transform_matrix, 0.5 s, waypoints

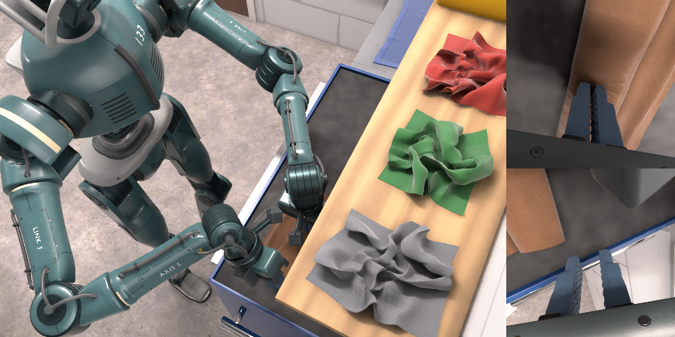R 547 -188 477, 47 -1 -88, 88 0 47, 19. L 531 -29 416, 3 0 -100, -100 0 -3, 4. Base. Camera 736 -403 1417, -34 39 -86, 86 49 -12
right matrix: 0.003 0.884 0.467 0.547 1.000 0.002 -0.010 -0.188 -0.010 0.467 -0.884 0.477; gripper: 0.019
left matrix: 0.000 -0.999 0.035 0.531 -1.000 0.000 0.005 -0.029 -0.004 -0.035 -0.999 0.416; gripper: 0.004
base: 0.000 0.000 0.000

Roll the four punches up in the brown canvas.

right matrix: 0.003 0.885 0.466 0.547 1.000 0.002 -0.011 -0.188 -0.010 0.466 -0.885 0.477
left matrix: 0.001 -1.000 0.027 0.518 -1.000 -0.001 0.006 -0.029 -0.006 -0.027 -1.000 0.414; gripper: 0.007
base: 0.000 0.000 0.001
